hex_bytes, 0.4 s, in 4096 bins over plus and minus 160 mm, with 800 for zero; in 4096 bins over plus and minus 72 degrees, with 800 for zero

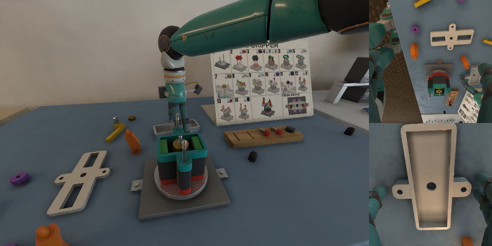R -28 231 377, 0 100 1, 32 1 -95, 120, tips 0 -69 145, 12 68 147, -12 68 147. L -288 26 102, 30 95 5, -9 -3 100, 126, tips 0 75 145, 12 -74 147, -12 -74 147. Base. Head -9 30. Camera 251, 0 51 86, 100 0 0

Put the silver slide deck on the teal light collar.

8017FE8048008008003C98008A680480076E80180076F801800800800800800800000800800800800800800800800800800800800800800
